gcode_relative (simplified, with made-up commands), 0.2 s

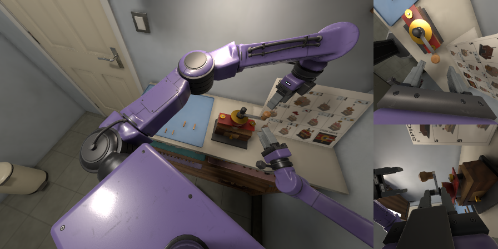R 519 -48 180, 66 75 1, 2 -1 -100, 28. L 588 -16 295, 0 -1 -100, 93 -37 0, 60. Base. Head 40 58. Camera 103 44 662, 41 34 -85, 64 -77 0

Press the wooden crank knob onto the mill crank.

M2
